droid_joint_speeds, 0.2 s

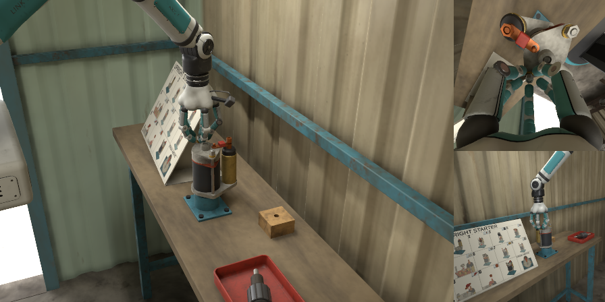R joints -24 51 83 0 46 -133, 627 252 204, 0 0 -100, -92 39 0, 27, tips 0 -22 146, 21 -6 146, 13 18 146, -13 17 146, -20 -7 146. Torso joints 898. Camera 132 -825 757, 42 78 -45, 88 -47 0

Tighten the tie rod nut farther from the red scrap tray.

[0.00, -0.01, 0.01, -0.01, 0.00, -1.98, 0.87, 0.000, 0.028, -0.001, -0.023, 0.007, 0.000, -0.009, -0.015, 0.000, 0.017, -0.019, -0.002, 0.019, 0.005, 0.000, 0.000]
